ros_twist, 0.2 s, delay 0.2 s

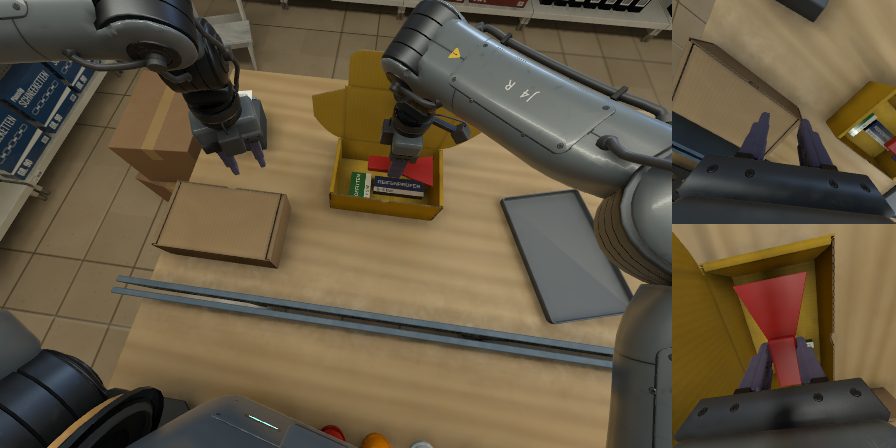R 571 11 973, 0 0 -100, -98 -21 0, 35. L 430 280 1040, -1 -1 -100, 64 -77 0, 40. Base. Camera 213 19 1466, 34 12 -93, 34 -94 0

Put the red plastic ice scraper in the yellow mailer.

right_twist: {linear: {x: 0.000, y: 0.000, z: -0.124}, angular: {x: 0.00, y: 0.00, z: 0.00}}
right_gripper: {position: 0.031}
left_twist: {linear: {x: 0.000, y: 0.000, z: 0.000}, angular: {x: 0.00, y: 0.00, z: 0.00}}
left_gripper: {position: 0.040}
cmd_vel: {linear: {x: 0.000, y: 0.000}, angular: {z: 0.00}}
